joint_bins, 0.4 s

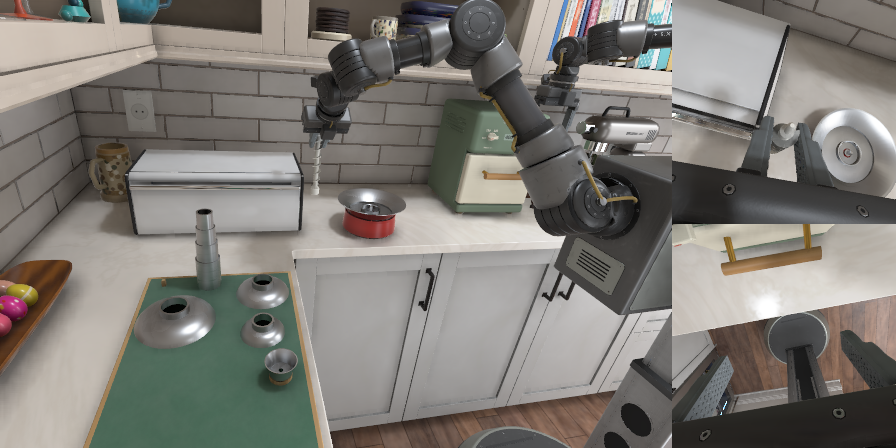R joints 158 -8 -136 87 -28 70 -162, 457 4 338, 0 0 -100, 0 -100 0, 110. L joints 146 22 109 87 65 14 -19, 509 662 278, 67 2 -75, 3 -100 0, 22. Torso joints 707. Camera -456 883 532, 86 -26 -44, -25 -97 8

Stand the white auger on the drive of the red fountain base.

128 128 128 128 128 128 128 255 126 106 141 157 147 127 94 0 128
